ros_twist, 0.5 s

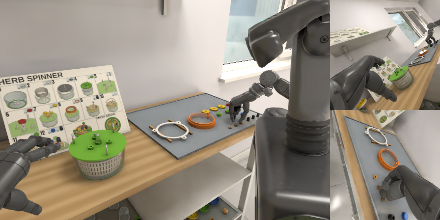R 164 -559 39, 0 0 -100, 99 10 0, 6, tips 15 31 125, 16 61 126, 6 43 74, -10 40 66, -21 39 60. L 501 157 182, 15 -75 -64, -12 63 -77, 96, tips 15 12 123, 21 -106 124, 4 -106 125, -13 -107 122, -28 -104 102. Base. Camera 182 385 467, 30 -86 -40, -94 -34 2

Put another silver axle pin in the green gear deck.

right_twist: {linear: {x: 0.000, y: 0.004, z: -0.016}, angular: {x: 0.00, y: 0.00, z: 0.00}}
right_gripper: {position: 0.000}
right_thumb: {thumb_x: 0.000, thumb_y: 0.013, thumb_z: 0.000}
right_index: {index_x: 0.003, index_y: -0.016, index_z: -0.001}
right_middle: {middle_x: 0.000, middle_y: 0.000, middle_z: 0.000}
right_ring: {ring_x: 0.000, ring_y: 0.000, ring_z: 0.000}
right_little: {little_x: 0.000, little_y: 0.000, little_z: 0.000}
left_twist: {linear: {x: 0.000, y: 0.000, z: 0.000}, angular: {x: 0.00, y: 0.00, z: 0.00}}
left_gripper: {position: 0.096}
left_thumb: {thumb_x: 0.000, thumb_y: 0.000, thumb_z: 0.000}
left_index: {index_x: 0.000, index_y: 0.000, index_z: 0.000}
left_middle: {middle_x: 0.000, middle_y: 0.000, middle_z: 0.000}
left_ring: {ring_x: 0.000, ring_y: 0.000, ring_z: 0.000}
left_little: {little_x: 0.000, little_y: 0.000, little_z: 0.000}
cmd_vel: {linear: {x: 0.000, y: 0.000}, angular: {z: 0.000}}
